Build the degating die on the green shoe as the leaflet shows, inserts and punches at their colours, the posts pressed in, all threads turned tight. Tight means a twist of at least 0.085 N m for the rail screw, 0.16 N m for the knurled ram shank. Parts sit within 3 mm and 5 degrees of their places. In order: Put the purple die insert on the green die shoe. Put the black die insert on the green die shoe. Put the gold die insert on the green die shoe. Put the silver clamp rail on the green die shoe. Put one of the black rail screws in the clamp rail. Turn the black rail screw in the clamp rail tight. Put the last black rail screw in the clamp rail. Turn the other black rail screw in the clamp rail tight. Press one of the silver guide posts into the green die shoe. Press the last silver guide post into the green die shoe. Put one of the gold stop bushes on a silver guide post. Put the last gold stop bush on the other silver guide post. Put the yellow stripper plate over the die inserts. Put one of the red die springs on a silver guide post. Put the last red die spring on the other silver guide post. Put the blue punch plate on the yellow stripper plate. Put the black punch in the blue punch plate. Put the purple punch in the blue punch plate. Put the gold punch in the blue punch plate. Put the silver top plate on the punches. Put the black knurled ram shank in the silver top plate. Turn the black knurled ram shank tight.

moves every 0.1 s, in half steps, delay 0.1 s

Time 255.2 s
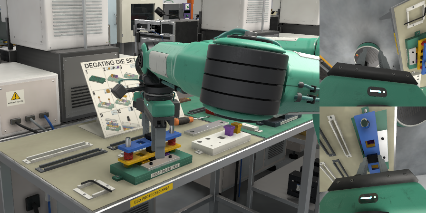C516 R493609541499600500568501427032e561549604 L499592464500600500480500598036e527529375

hold
hold
R504500502500500500510
R502500502500500500509
hold
hold
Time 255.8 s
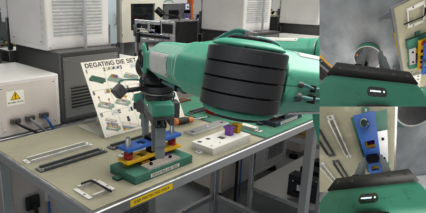C516 R493610541499600501568501427041e561550604 L499592464500600500480500598036e527529375

R504488500
R506470502
R517454513500500500506
R536448530
R557454547
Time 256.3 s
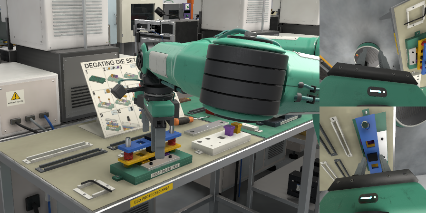C516 R494605542499600501568501427046e562547605 L499592464500600500480500598036e527529375

R572468562
R582482571
R589492575
R593496577
R595498579
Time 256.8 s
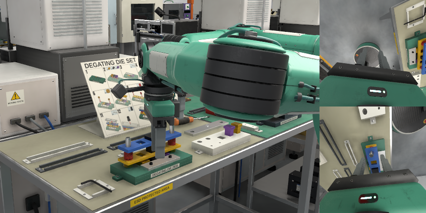C516 R513598558499600500568501427047e577544626 L499592464500600500480500598036e527529375

R597500580
R597500580
R595500581e602496564
R595502581
R593506577
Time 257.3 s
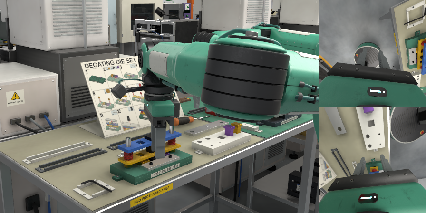C516 R538598579499600500568501427047e603544646 L499592464500600500480500598036e527529375

R588514573
R578530565
R565550554
R544554535
R523546517
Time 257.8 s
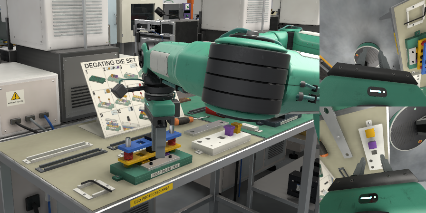C516 R560604597499600500568501427047e632548656 L499591464500600500480500598036e527529375

R508530506
R502512502
hold
hold
hold
hold
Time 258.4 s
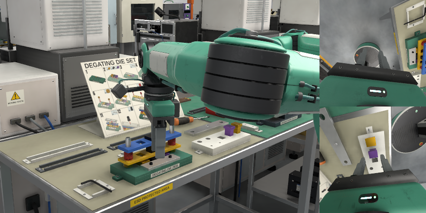C516 R563612600500600500568500427047e636551657 L499592464500600500480500598036e527529375

R500500498
hold
hold
hold
R502512498500498500500
R502526498e494506498
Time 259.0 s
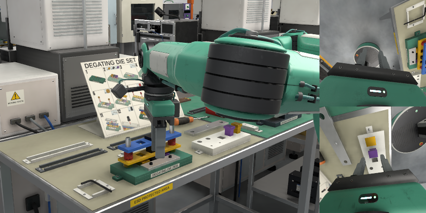C516 R563612600500600500569500427047e635551657 L499592464500600500480500598036e527529375

R502536498e494508498
R502536500
R504528500498500500500
R502516500
hold
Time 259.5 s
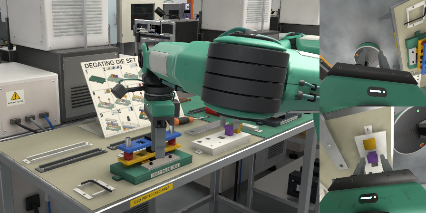C516 R563621599500600499569499428047e635554657 L499592464500600500480500598036e527529375

hold
hold
R502498500500500500460
R502500500500500500460
R502500500500500500460
hold
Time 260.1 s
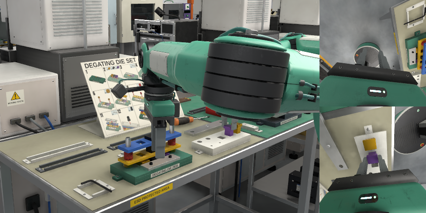C516 R563621599500600499569500428032e635554657 L499592464500600500480500598036e527529375

R502490500
R502476500
R502462498
R502454498
R502450498
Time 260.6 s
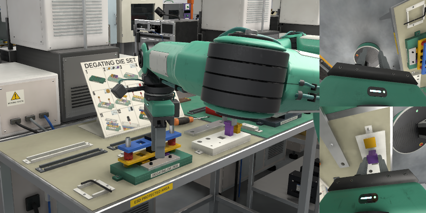C516 R563616599500600499569499428032e635553657 L499592464500600500480500598036e527529375

R500448498
R498446496
R496442494
R491438488e480472495
R485436483e467468492
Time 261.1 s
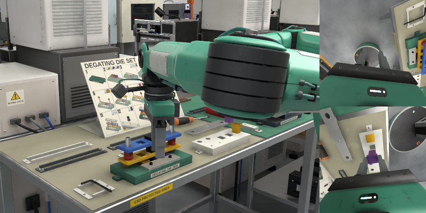C516 R562602598500600499569499428032e634548657 L499592464500600500480500598036e527529375

R473436476e453472489
R460440466e439472484
R445448453502500502500
R432462440
R420474429
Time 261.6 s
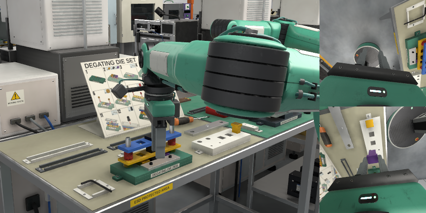C516 R550587589500600500569500428032e620540653 L499592464500600500480500598036e527529375

R413488425
R411496423
R409498421e398490430
R409498421
R409498421
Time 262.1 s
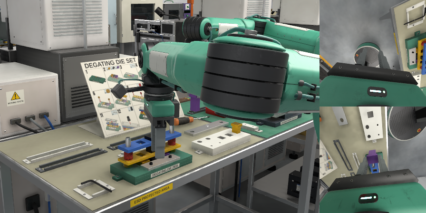C516 R526585569500600500569500428032e591536638 L499592464500600500480500598036e527529375

R411502423
R416508427
R430522440
R449540459
R473546480
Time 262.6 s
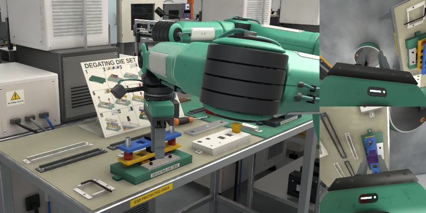C516 R503588550500600501569500428032e570537616 L499592463500600500480500598036e527529375

R492538494
R500524502
R504514504
R504508502
hold
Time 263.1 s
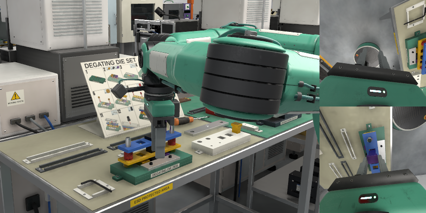C516 R500597548499600500569501428032e567542613 L499592464500600500480500598036e527529375

hold
R502496502
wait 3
R504496502
hold
R504496502
hold
hold
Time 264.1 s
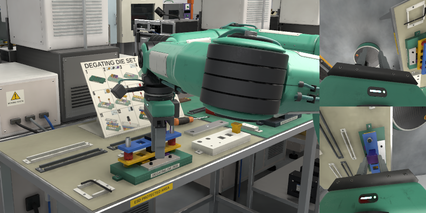C516 R501597548499600500569501428032e567542613 L499592464500600500480500598036e527529375

hold
R502500502
R500504502500502500500
R500508502
R502508500
R504508500
R504508500
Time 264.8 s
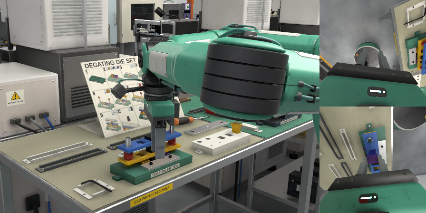C516 R500599549500600501568501427032e567543613 L499592464500600500480500598036e527529375

R502508502
R502508502
R504508500
R504508500
R502506502
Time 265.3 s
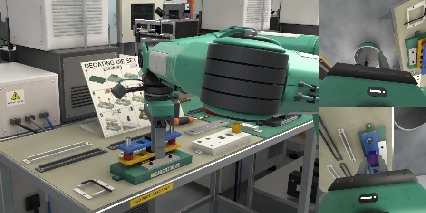C516 R500602548500600501569501427032e567545613 L499592464500600500480500598036e527529375

R502506502
R502506502
R502508500
R502508500
R504508502
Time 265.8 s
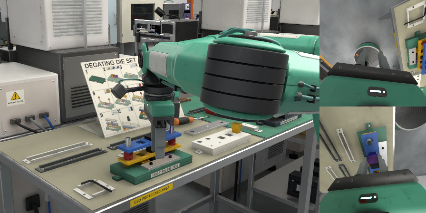C516 R500605548500600500569501427032e567546613 L499592464500600500480500598036e527529375

R504508502
R504508502
R502508500
R502506500
R502506500
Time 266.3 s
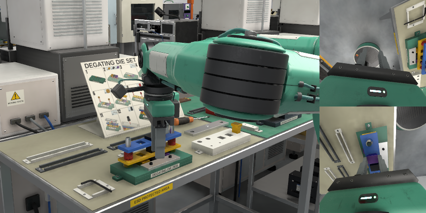C516 R500608549500600501569501427032e567548613 L499592464500600500480500598036e527529375

R504506502
R504508502
R502506502
R502502500
hold
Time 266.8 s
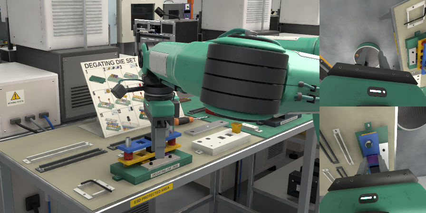C516 R500611549500600500569501427032e567549613 L499592464500600500480500598036e527529375

hold
R502502500500500500510
R502502500500500500509
hold
hold
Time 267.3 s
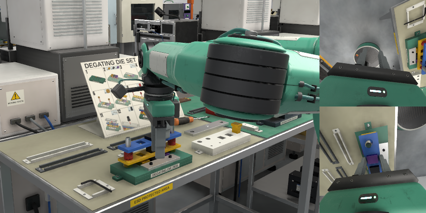C516 R500611548500600501569501427041e567550613 L499592464500600500480500598036e527529375

R504490502
R504470504
R517454513500500500506
R538448530
R557456549
R570468562
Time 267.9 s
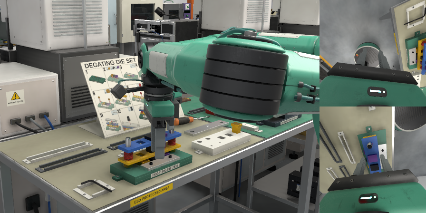C516 R504603551500600501569501427047e569545617 L499592463500600501480500598036e527529375

R582482569
R589490575e577488576
R593496579e584490573
R595498579e595500575
R595498579
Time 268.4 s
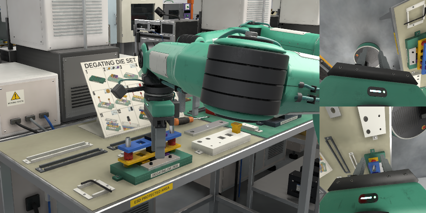C516 R526598570499600500569501427047e589542637 L499592464500600500480500598036e527529375

R595498581
R595502581
R595500581
R593504577
R589512575
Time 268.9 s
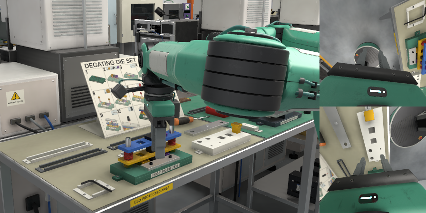C516 R551598591499600500569501427047e619543653 L499592464500600500480500598036e527528375

R578528565
R565546554
R546552537
R523546519
R508530506
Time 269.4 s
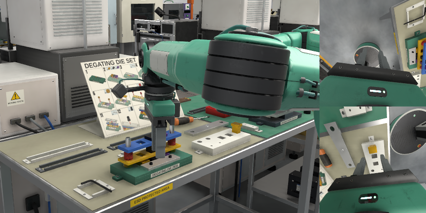C516 R570607606500600500569500427047e647548658 L499591464500600500480500598036e527528375

R502512502
hold
hold
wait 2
R500498498
hold
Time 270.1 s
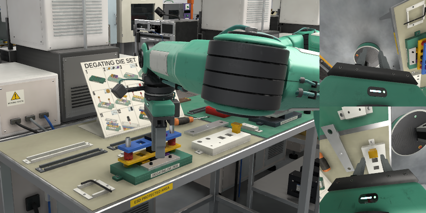C516 R571612607500600500569500427047e648549658 L499592464500600500480500598036e527528375

R500498498
hold
hold
hold
R504514498e496498500
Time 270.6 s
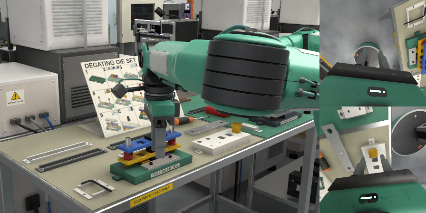C516 R571611607500600500569500427047e648549658 L499592464500600500480500598036e527528375

R504528498498500500500
R504534500
R504536500
R502530500
R500516500
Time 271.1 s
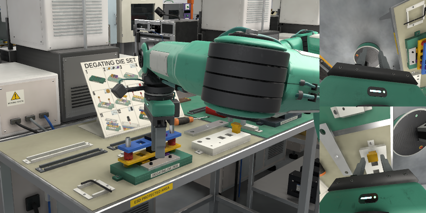C516 R571620607500600499569499427047e647551658 L499591464500600500480500598036e527529375

R502506500
hold
hold
hold
R500498498500500500460
R500498498500500500460
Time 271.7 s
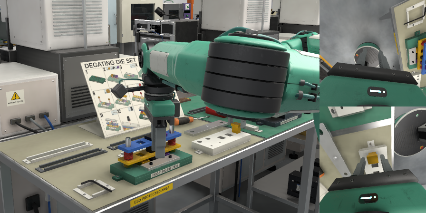C516 R571621607500600500569500427047e647552658 L499592464500600500480500598036e527529375

R502498500500500500466
hold
R502490500
R502474500
R502460500
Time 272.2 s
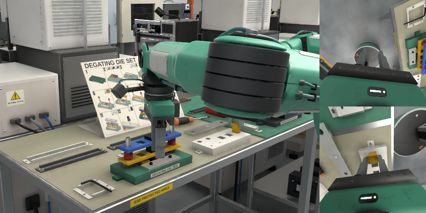C516 R571620607500600499569499427032e647552658 L499592464500600500480500598036e527529375

R502452498
R502450498
R500448498
R496444496
R494440492e484476499 Le498496502
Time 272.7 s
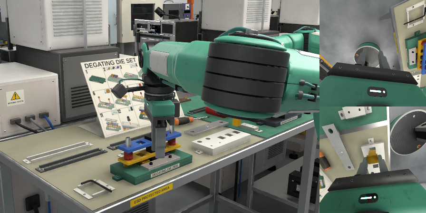C516 R571607607500600499569499427032e648548658 L499592464500600500480500598036e527529375

R489438487e476470497
R481434479
R468436470
R455440459
R441452445
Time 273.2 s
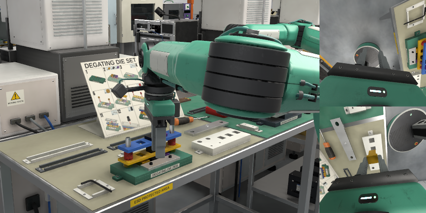C516 R565591601500600499568499427032e640542657 L499591464500600500480500598036e527529375

R426466432
R415482425
R411492419502498502500e377486453
R409496417e380484443
R409498415500500502500
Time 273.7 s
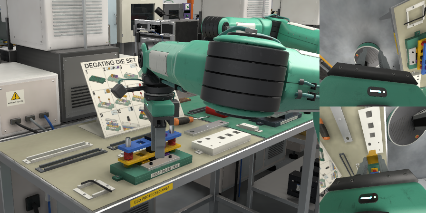C516 R542585582501600500569500428032e610536649 L499591464500600500480500598036e527528375

R409498417
R409498417
R409498417
R409498419
R409498421
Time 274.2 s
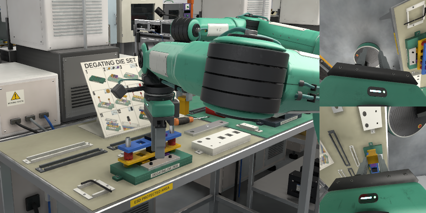C516 R516585560500600500569500427032e581535629 L499592464500600500480500598036e527529375

R409500421
R411504421
R415508425
R428520438
R447538457
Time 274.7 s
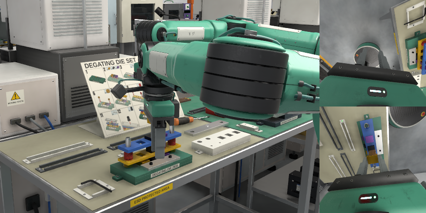C516 R491587538501600500569500427032e561535603 L499592464500600500480500598036e527529375

R469546476
R490538493500500502500
R500526504
R502514504
R504506502
